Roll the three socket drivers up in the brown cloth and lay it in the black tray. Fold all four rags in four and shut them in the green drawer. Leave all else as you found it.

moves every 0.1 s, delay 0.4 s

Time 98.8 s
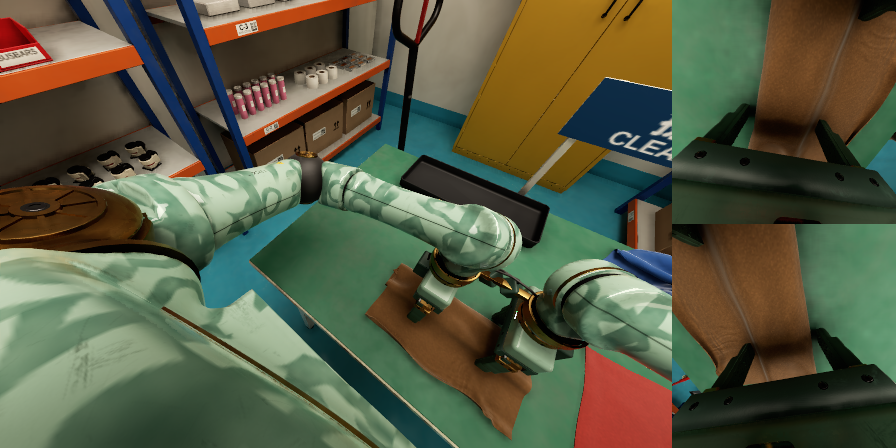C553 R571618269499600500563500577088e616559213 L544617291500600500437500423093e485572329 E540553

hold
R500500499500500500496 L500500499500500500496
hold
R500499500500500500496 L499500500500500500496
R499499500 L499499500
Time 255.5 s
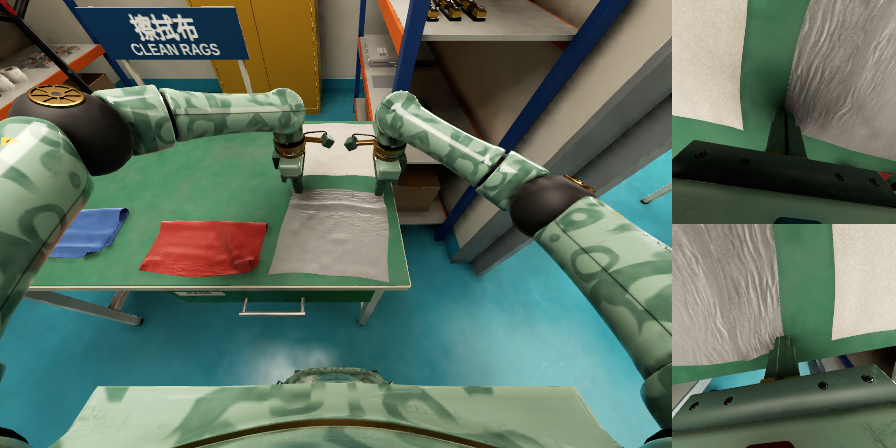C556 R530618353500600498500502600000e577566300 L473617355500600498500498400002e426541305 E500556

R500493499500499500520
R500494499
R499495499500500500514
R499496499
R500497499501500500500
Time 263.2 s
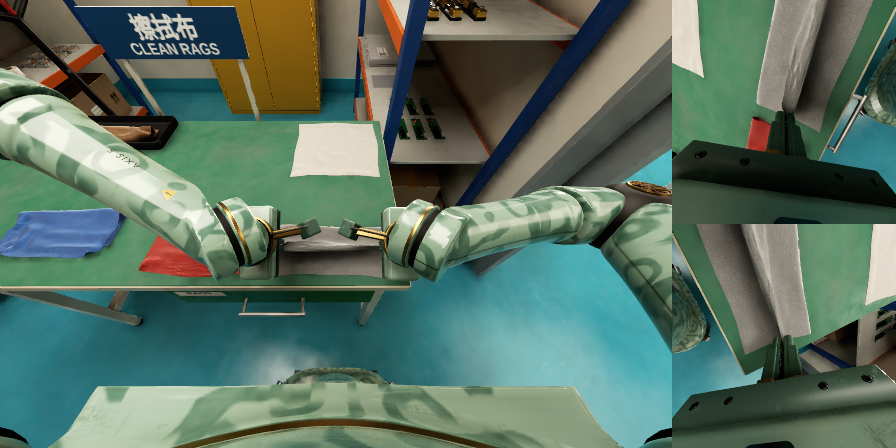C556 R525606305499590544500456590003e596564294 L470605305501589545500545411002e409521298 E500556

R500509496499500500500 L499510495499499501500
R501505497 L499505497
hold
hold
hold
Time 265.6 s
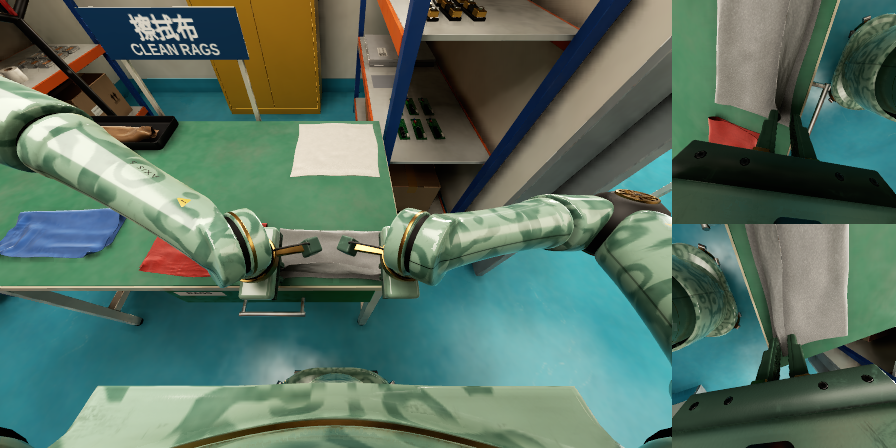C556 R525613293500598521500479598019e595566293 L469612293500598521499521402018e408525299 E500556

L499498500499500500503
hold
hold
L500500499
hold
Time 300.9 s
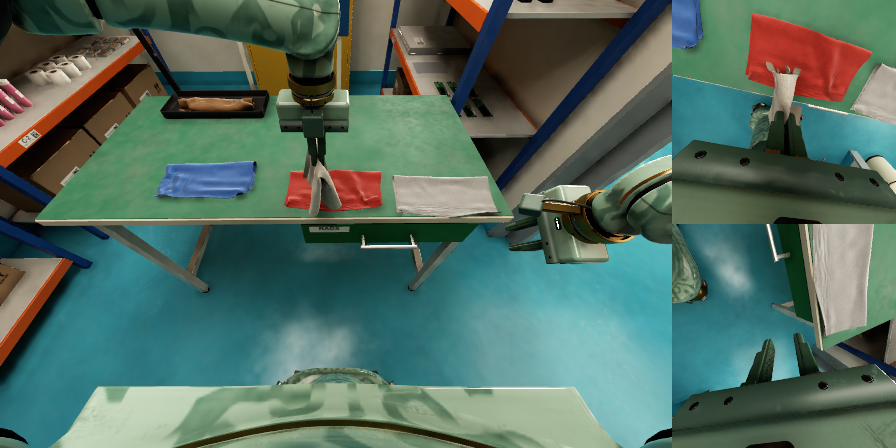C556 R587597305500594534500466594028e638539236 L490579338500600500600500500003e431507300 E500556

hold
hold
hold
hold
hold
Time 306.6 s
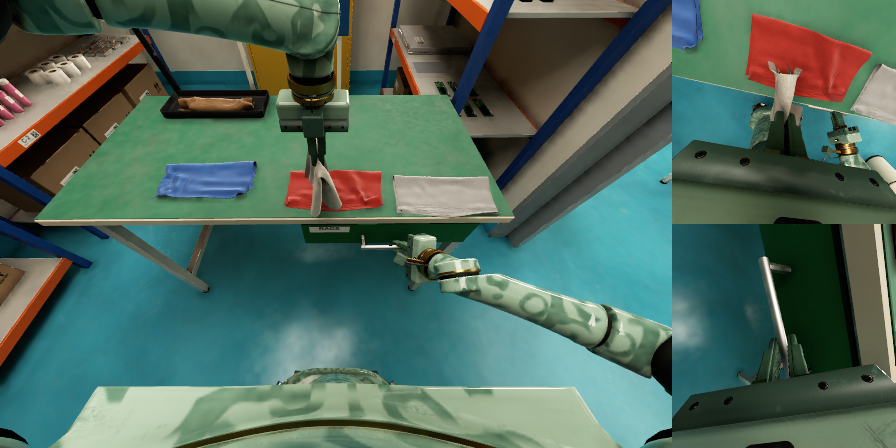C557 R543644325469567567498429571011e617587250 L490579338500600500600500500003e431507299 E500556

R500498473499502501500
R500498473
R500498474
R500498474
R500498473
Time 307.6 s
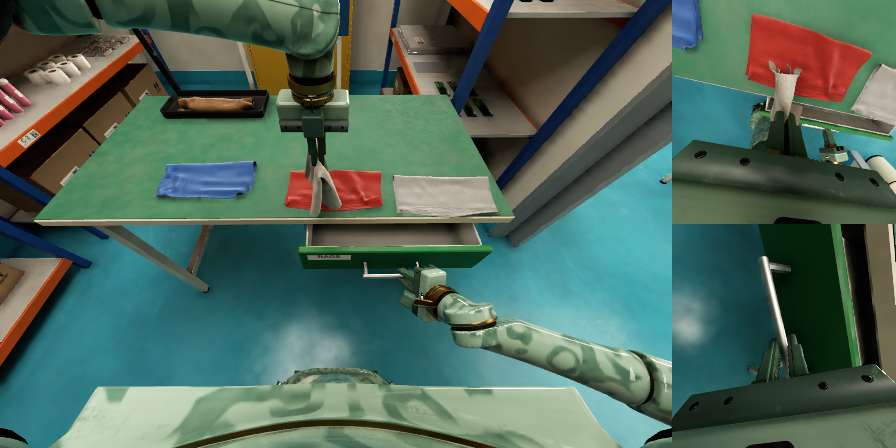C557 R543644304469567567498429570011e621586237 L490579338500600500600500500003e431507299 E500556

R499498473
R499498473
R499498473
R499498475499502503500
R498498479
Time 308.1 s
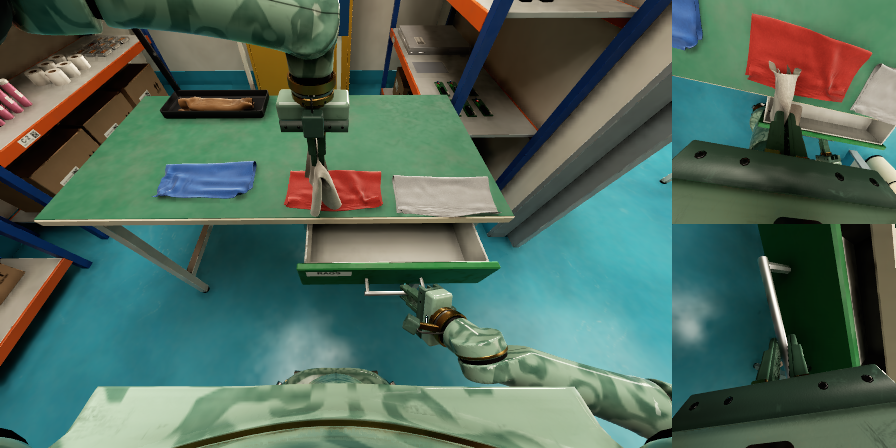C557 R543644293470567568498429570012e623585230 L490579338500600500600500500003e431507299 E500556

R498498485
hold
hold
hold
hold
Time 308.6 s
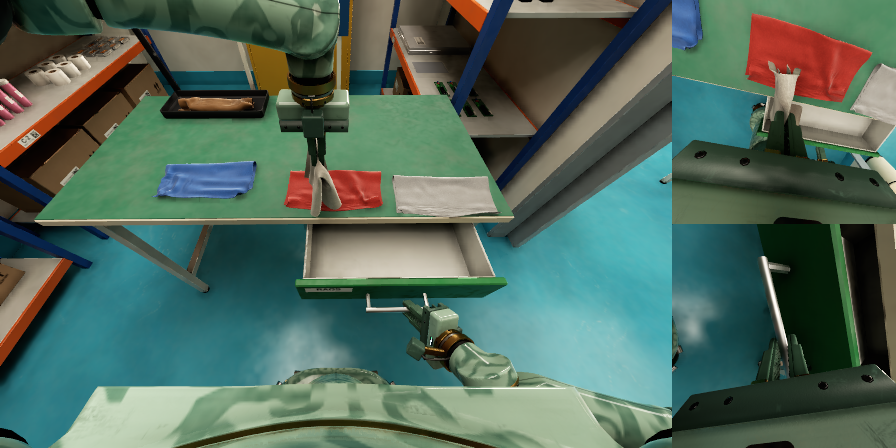C557 R543644284470567568499429570012e624584224 L490579338500600500600500500003e431507299 E500556

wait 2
R498498492
R498498490
R498498488499501502500
R498498487
R498498487
R498498488
R498498488
R498497487
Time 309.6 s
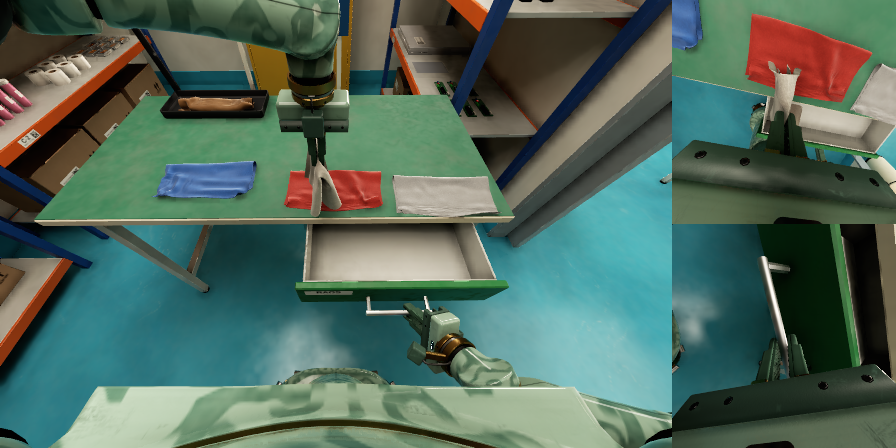C557 R543644282470567568499429570012e624583223 L490579338500600500600500500003e431507299 E500556

R498497487
R498497488
R498497488
R498497487
R498497487
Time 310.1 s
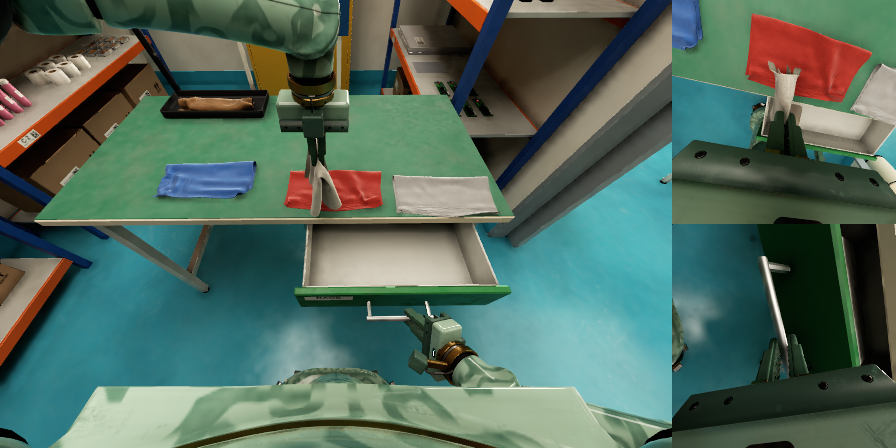C557 R543644279470567568498429570012e624583221 L490579338500600500600500500003e431507299 E500556

R498497488
R498497488
R498497487
R498497487
R498497488
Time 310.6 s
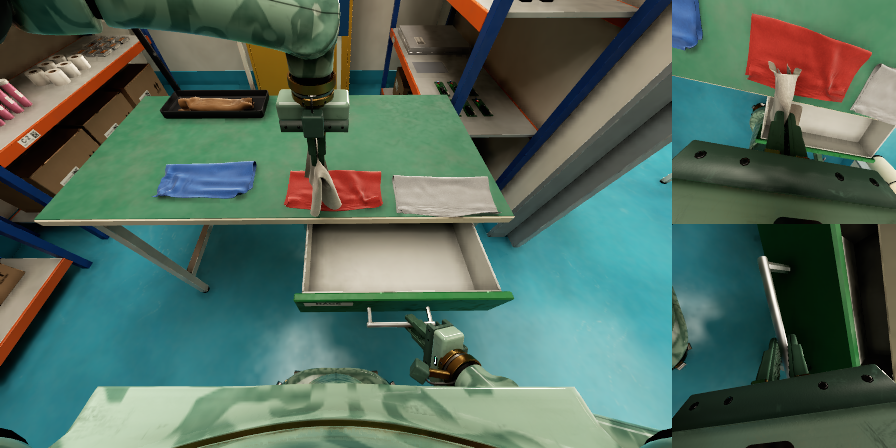C557 R543644275470567568498429570012e624582219 L490579338500600500600500500003e431507299 E500556

R498497488
R498497487499500502500
R498497487
R498497487
R498497488
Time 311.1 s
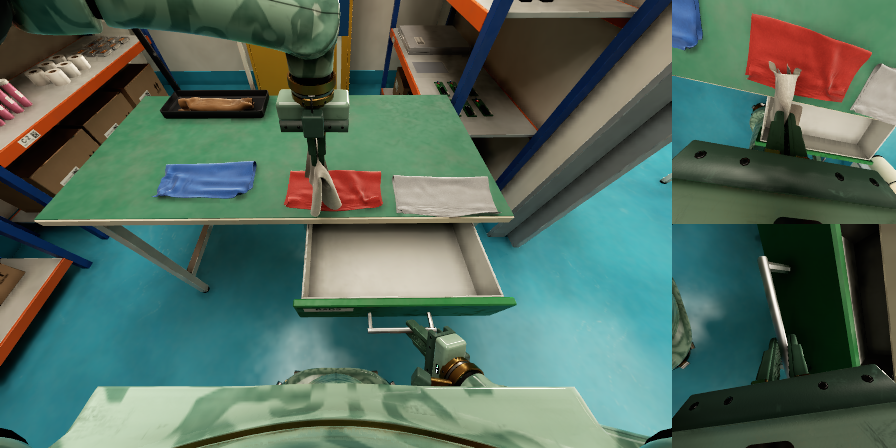C557 R543644272470567568498429570012e624581217 L490579338500600500600500500003e431507299 E500556

R498497488
R498497487499501502500
R498497487
R498497487
R498497487
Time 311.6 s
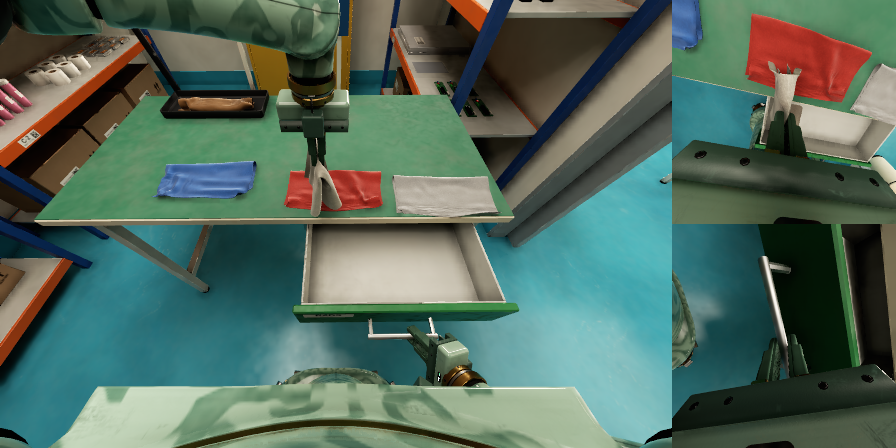C557 R543644269470567567498429570011e625581216 L490579338500600500600500500003e431507299 E500556

R498497487
R498497488
R498497488
R497497488
R497497487
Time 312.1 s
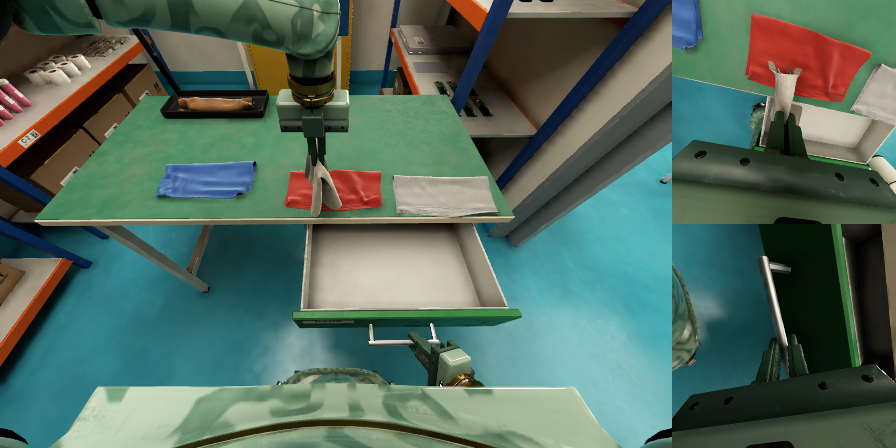C557 R543644266470567567497429570011e625580214 L490579338500600500600500500003e431507299 E500556

R497497487
R497497487
R497497488
R497497487
R497497487
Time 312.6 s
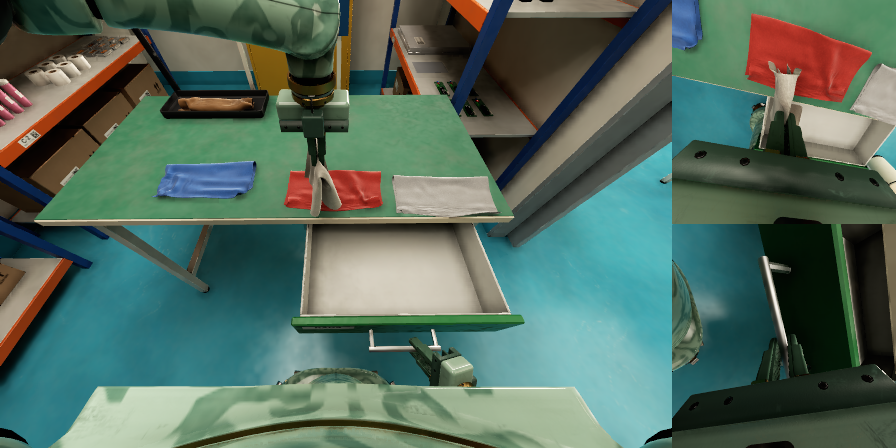C557 R543644263470567567497429570011e625579213 L490579338499600500600501500003e431507299 E500556

R497497487
R497497488
R497497488
R497497487
R497497487
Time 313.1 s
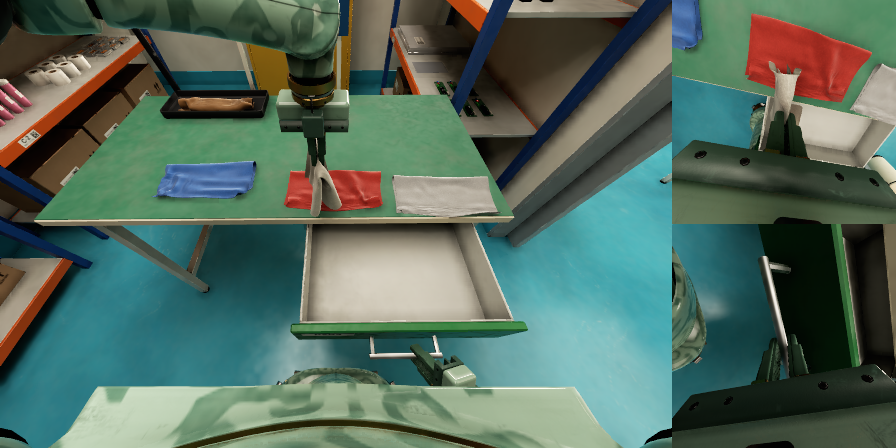C557 R543644260470567567497429570011e625579211 L490579338499600500600501500003e431507299 E500556

R497497487
R497497487
R497497487
R497497487
R497497487
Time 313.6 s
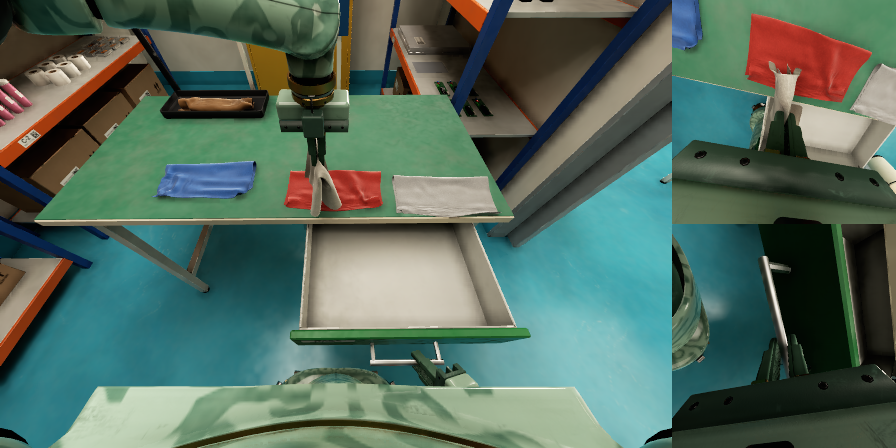C557 R543644257469567567497429570011e625578210 L490579338499600500600501500003e431507299 E500556

R497497487
R497497488
R497496488
R497496487
R497496487
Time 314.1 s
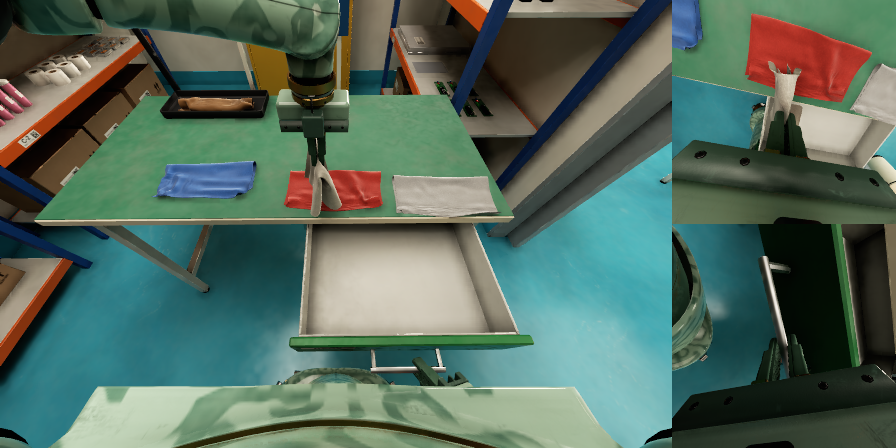C557 R543644254469567567497429570011e625577208 L490579338499600500600501500003e431507299 E500556

R497496487
R497496487
R496496488
hold
R496496492
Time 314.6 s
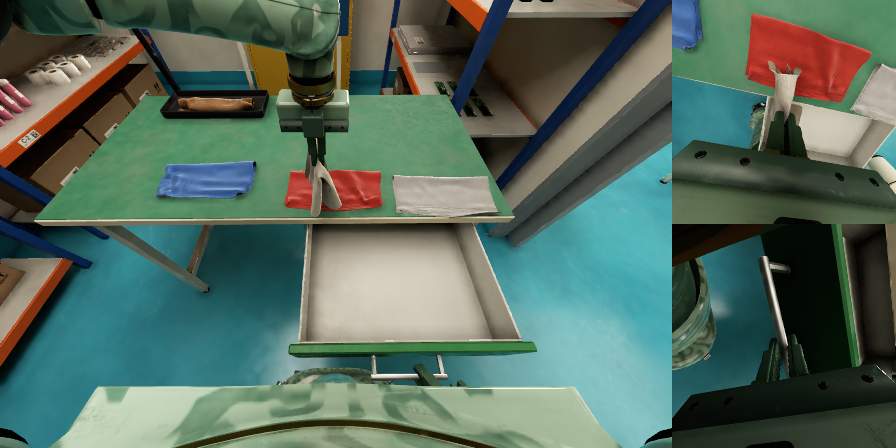C557 R543644251470567567497429570011e625577207 L490579338499600500600501500003e431507299 E500556

R496496493499501503500
hold
hold
hold
R499499499500500500500
hold
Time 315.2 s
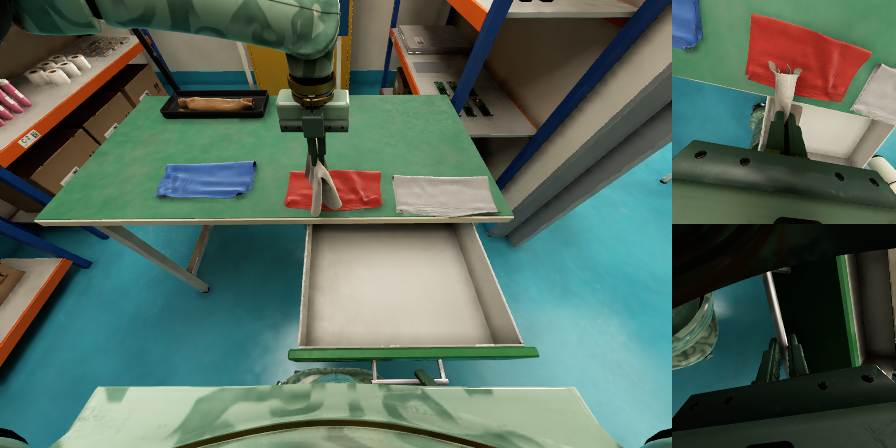C557 R543644249470567567497429570011e624576206 L489579338499600500600501500003e431507299 E500556

hold
hold
R500500500
hold
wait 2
R500500500500500500519
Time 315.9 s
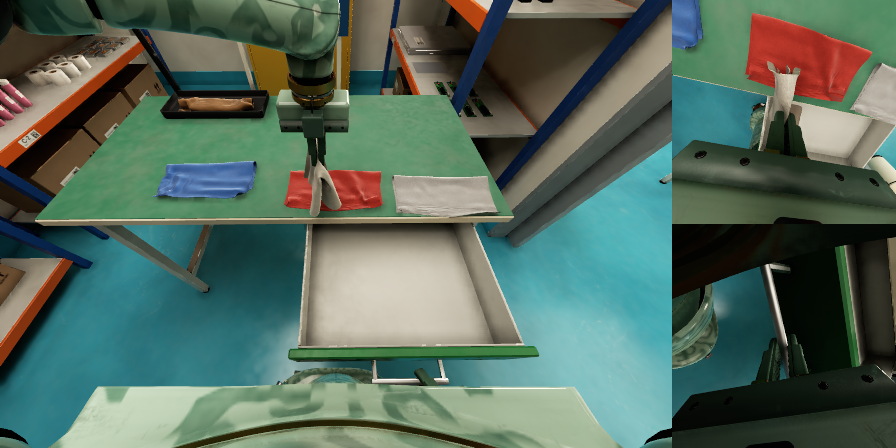C556 R543644249470567567497429570011e625576206 L490579338500600500600500500003e431508300 E500556

hold
hold
hold
hold
hold
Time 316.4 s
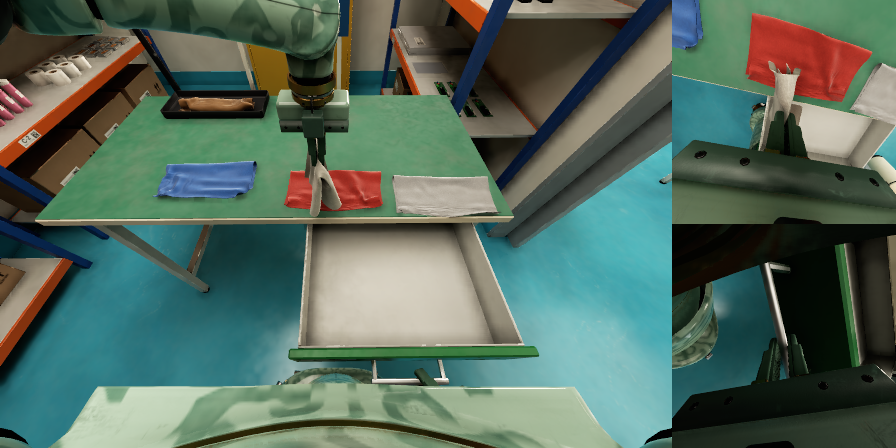C556 R544644249470567567497429570023e625576207 L490579338500600500600500500003e431508300 E500556

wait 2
R500492490499501503500 L503499495
R501484480499502504500 L507500489
R508479480502503502500 L512500484500499499500
R516477487505503501500 L514500482
R523477495509504499500 L513500484
R528478502513506497500 L511500486500500499500
R531479506516507496500 L510500488
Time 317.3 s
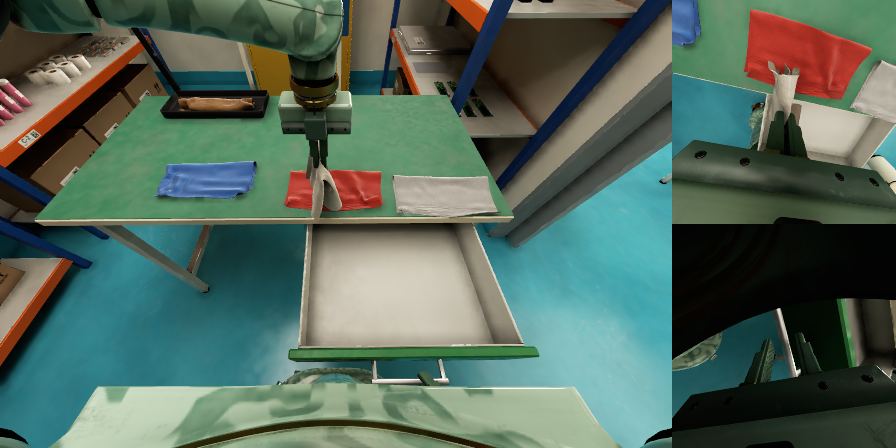C556 R544641245468567567500429571030e626574205 L491579336500600500600500500003e432507299 E500556

R532480509516507496500 L509501489500500498500
R530481512516507496500 L510502490
R528481514515507495500 L511502490499500499500
R523481517515506496500 L512502489500500499500
R518482521514506497500 L514503488500500498500
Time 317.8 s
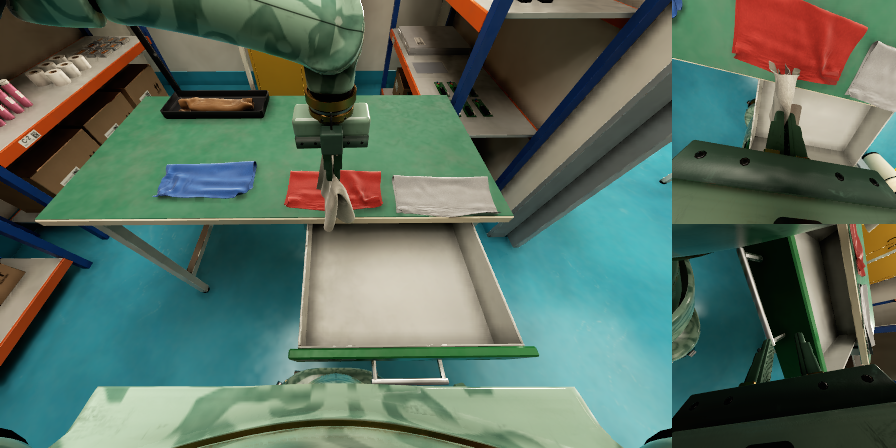C556 R556629243476554580504418557030e631563206 L498579328501600500600499501003e434505299 E500556

R515482526511506497500 L517505487500500498500
R514483531508505498500 L519507486500500498500
R513485534507503499500 L519508486500500498500
R512487535507503499500 L518509487
R511488534506503499500 L518511488500500498500
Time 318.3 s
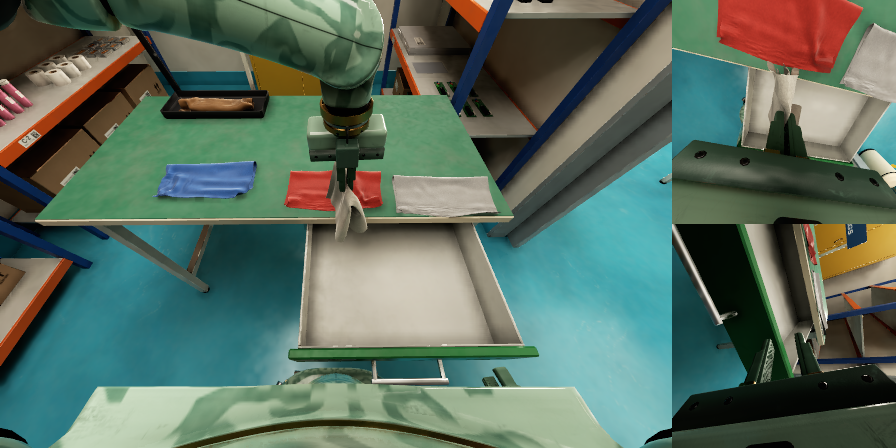C556 R569619252488532594504405532030e633559209 L504580322504600500600496501003e438505299 E500556

R511489535505503499500 L518512489
R510491536506503500500 L519513490500500498500
R510493536505503500500 L520514491
R509497535500503500500 L521517493500500498500
R508501535495502501504 L523519494
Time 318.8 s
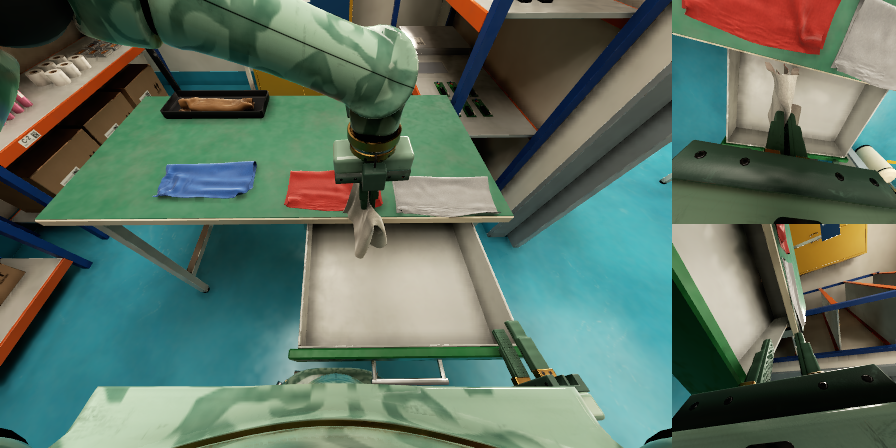C556 R576611270495519598503402519030e635556216 L515585316507600500600493501003e445507300 E500556

R505505535489501502500 L524523496500500498500
R503507535485500502500 L525526498501500497500
R500508532485500502500 L524528500
R498508530486500502505 L523529500500500498500
R497509528486500503500 L522530501500501498500e515537501
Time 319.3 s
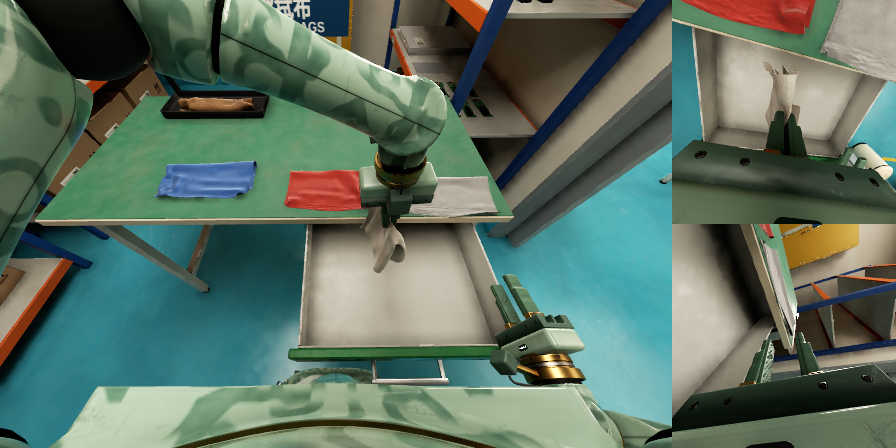C556 R581608290500516599504401516035e636556222 L526594311509600500600491501003e455513300 E500556

R497510525487500503500 L521529503501501497500e513538500
R497509519490500502500e497511507 L516523503e510533499
R497506513493500501500 L511515502e507526499
R498503506 L506507501
hold
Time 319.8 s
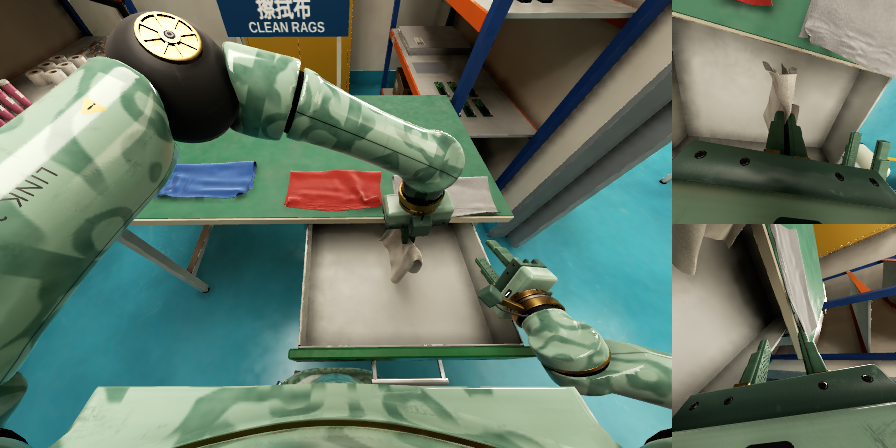C556 R581613308500541591508409541039e637555228 L539610311512599499599488500003e467528301 E500556

R500499499
L499500500
hold
hold
hold
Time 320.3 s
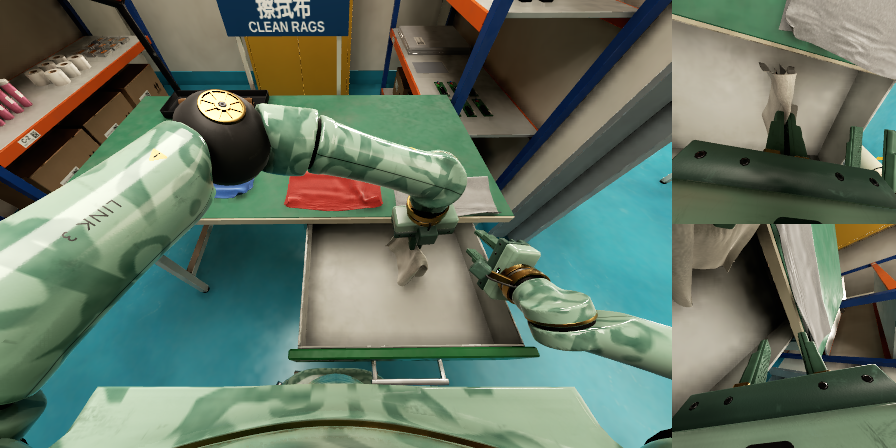C556 R580616314499551586510414551039e636559230 L544618312514599500599486500003e470539300 E500556

hold
hold
hold
hold
hold
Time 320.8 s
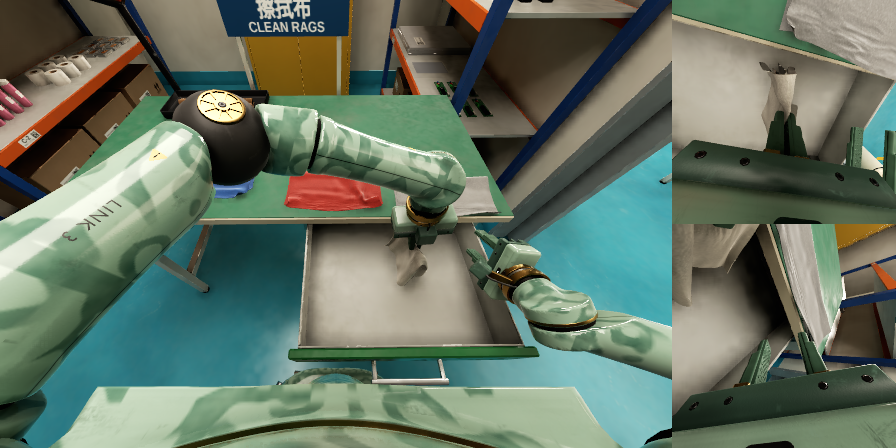C556 R580616314499551586510414551039e636559230 L544618313514599500599486500003e470539300 E500556

hold
hold
hold
hold
R500500503497501502503 L498501502500499499500
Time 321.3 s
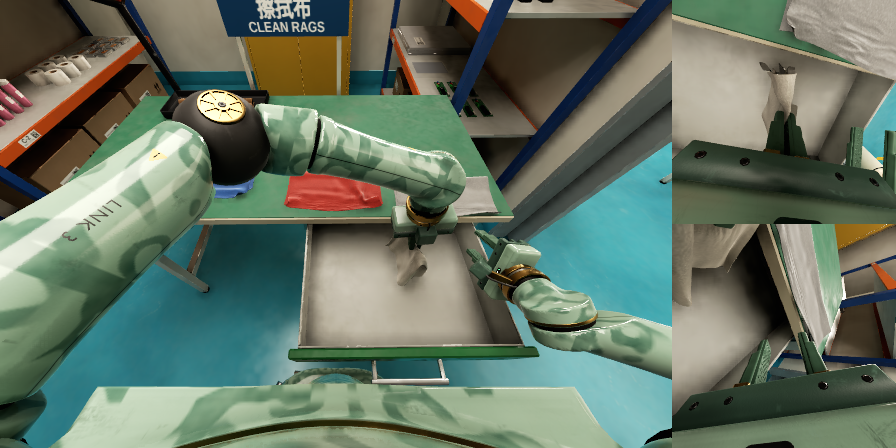C556 R580616314499551586510414551039e636559230 L544618313514599500599486500003e470539300 E500556

R500499507493502504506 L495504504
R500498511490504505500 L492507505500500498500
R500498513488505506503 L490508505
R500498512487506507500 L488508506500500498500
R500497511487506507500 L488508505499500498500
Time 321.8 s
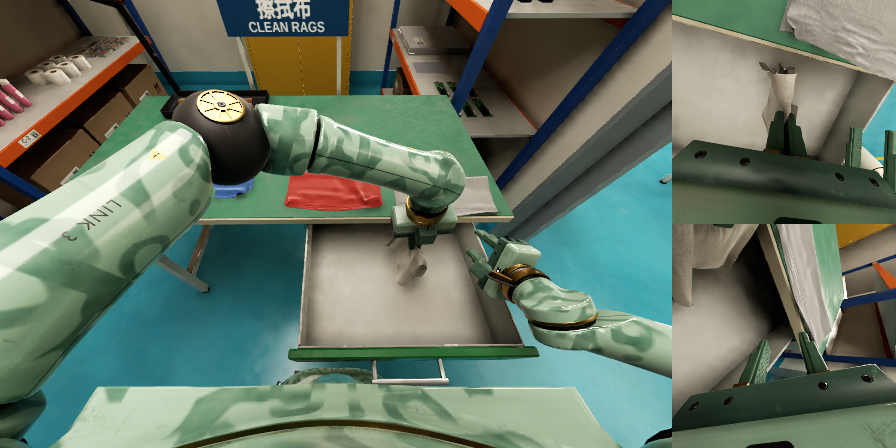C556 R580616315499552585511415552042e636559231 L544618313514599500599486501003e470539300 E500556

R500497510487506507500 L487507504500500498500
R501496509487507508504 L486506503500499498500
R502496507488508507500 L485506501500500498500
R502495506488509507500 L484506500500500498500
R503494506488510507500 L483505499500500498500
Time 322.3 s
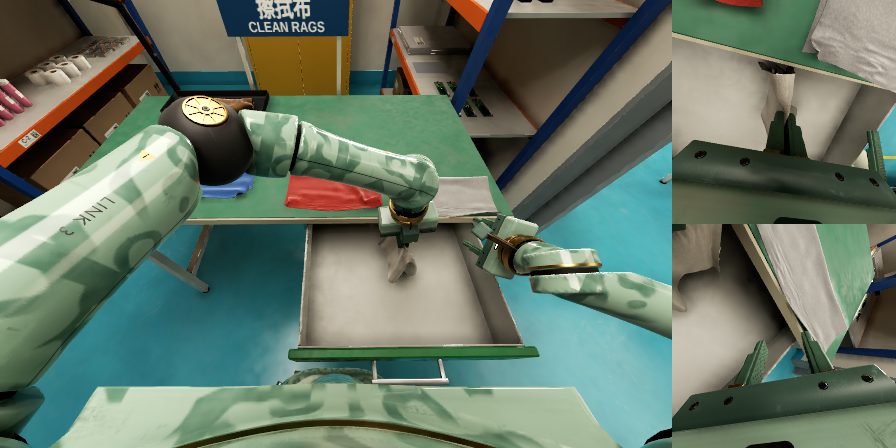C556 R581615321500569572526430567048e635562236 L538622316517598500598483501003e463542302 E500556

R503494506489510506503 L484505499499500498500
R502494505489510506500 L484505499499500498500
R502493506489510506500 L485506499500500498500
R501492507490511505500 L486506499500500498500
R500492508492512505503 L487506499500500498500
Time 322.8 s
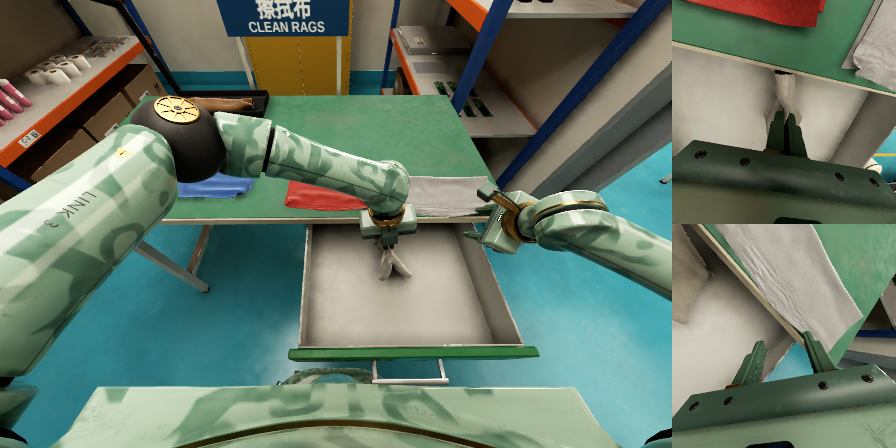C556 R583612326500584554546452575052e632565244 L530626317521598500598479501003e454543305 E500556

R498492508492513505500 L487507500500500498500
R497492508492513504500 L488507500500500498500
R497493510492513504500 L488508500500500498500
R496494510492513504504 L489508499500500498500
R496495510492513504500 L489507499500500498500
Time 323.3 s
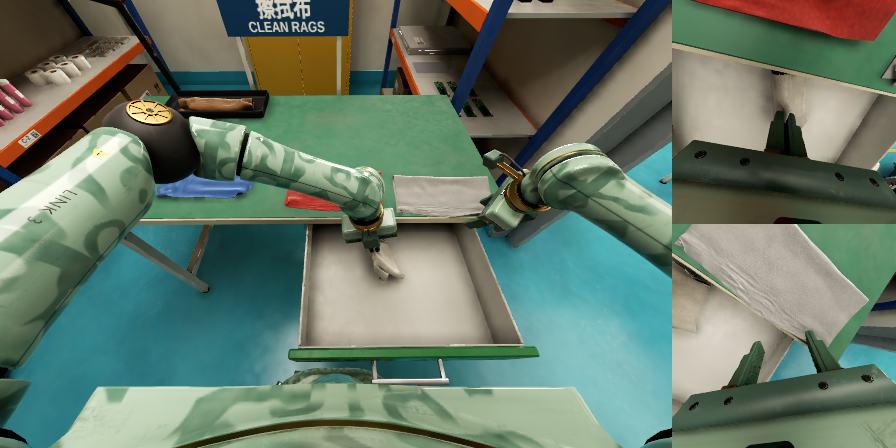C556 R584609329500593538565471570058e628568253 L522629316525597500597475501003e445544306 E500556

R496496511493514503500 L489507499500500498500
R495497512493514502500 L490508499500500498500
R495497513493514502505 L491508500500500498500
R494497513494514502500 L491508500500500497500
R493498513494514502500 L491509499
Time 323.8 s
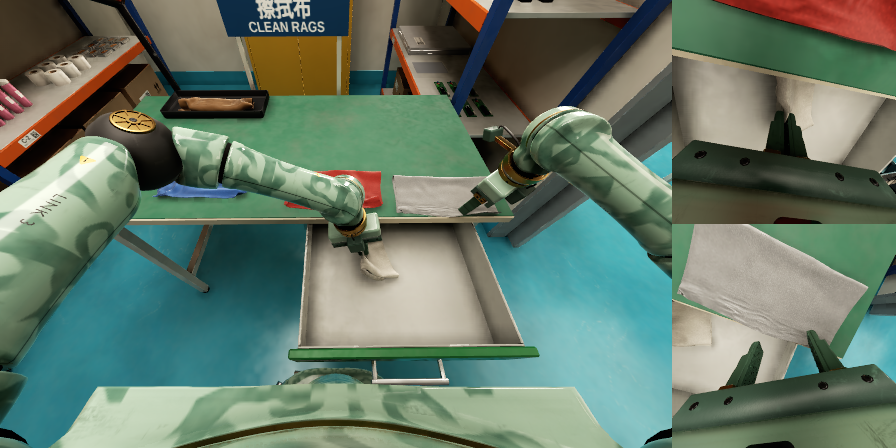C556 R582606335500597523583488554062e623568265 L516634316528596500596472501003e438547306 E500556

R492500514494515501500 L492509499e494504498
R492502515495515501500 L493509500501500499500e496503499
R490505515495515501500 L493510500
R489507514495515500503 L493511499
R491506512497512500500 L495508500
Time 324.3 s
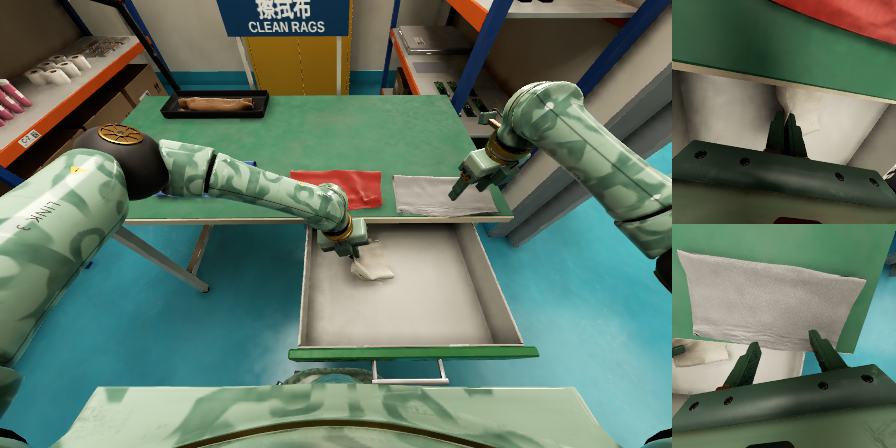C556 R579605342500599510595497531067e616566277 L511638316532595500595468501003e432551305 E500556

R494504508498507500500 L497505500
R497502504499504500500
L500501499
hold
hold
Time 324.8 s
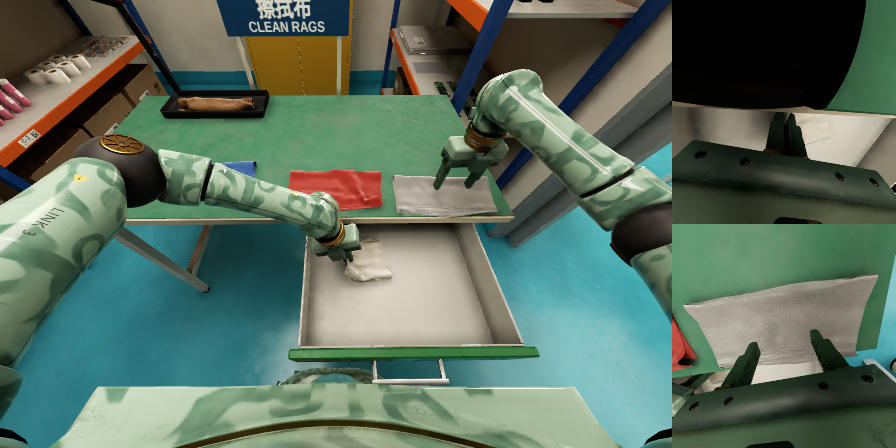C556 R574608350500600501600500504070e606565286 L507644316533594500594467501003e430554304 E500556

L500499500
hold
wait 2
L500499500500500500513
hold
hold
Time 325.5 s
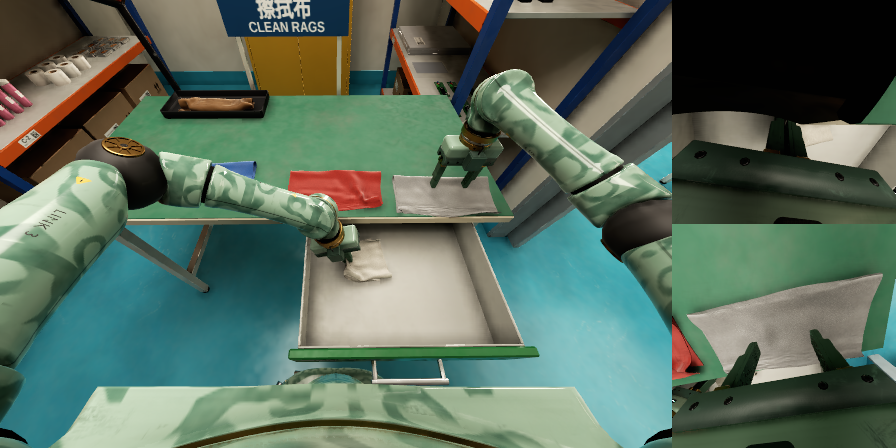C556 R573609351500600500600500501070e604565288 L507645316533594501594467501003e429555304 E500556

L500500499
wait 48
L496498500500501504500
L492497500500501508500
L488497500500500511500
L485497500500500514500
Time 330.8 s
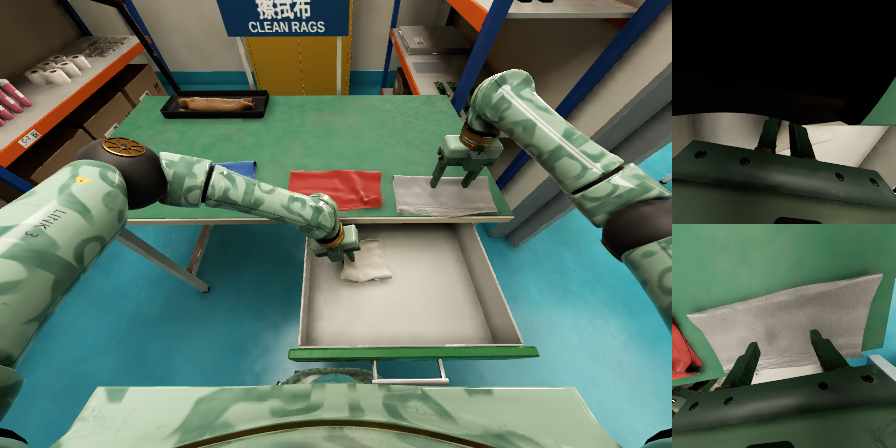C556 R573609351500600500600500501070e604565288 L507645316533594500594467501016e429555304 E500556

L485495500500500514500
L488491498500500513503
L492486498500500509500
L496481498500500505500
L498480498500500503500
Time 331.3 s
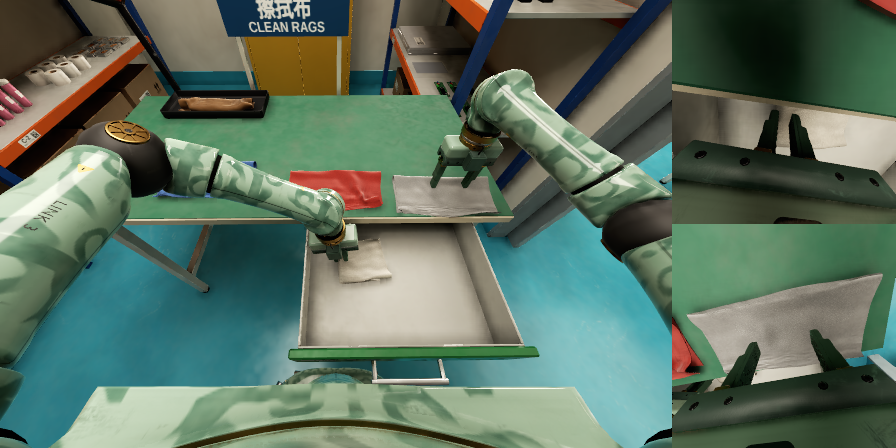C556 R573609351500600500600500501070e604565288 L501643316515599500599485500016e434550305 E500556

L498480498500500502500
L499484498
L499489499500500501500
L500494499
hold
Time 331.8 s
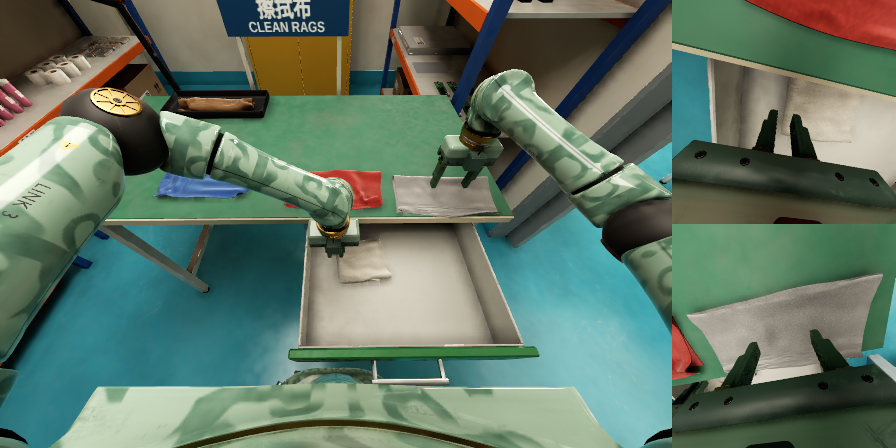C556 R573609351500600500600500501070e604565288 L498635316503600500600497501019e437541306 E500556

hold
hold
L495489499500500500503
L490477499500500500506
L484466500500500501500
L479461501500500501505
